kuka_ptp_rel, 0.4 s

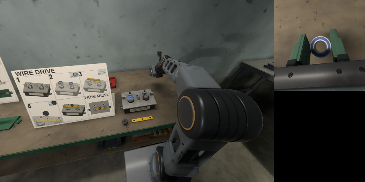R joints 14 -1 108 26 31 144, 548 -78 132, 71 6 -70, 7 -100 -1, 39. Torso joints 270. Base. Camera 21 150 483, 71 -14 -69, -20 -98 0

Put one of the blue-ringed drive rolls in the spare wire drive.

PTP_REL {A1 -7.22, A2 -16.10, A3 14.69, A4 -4.34, A5 0.65, A6 5.65}
GRIP(0.5)
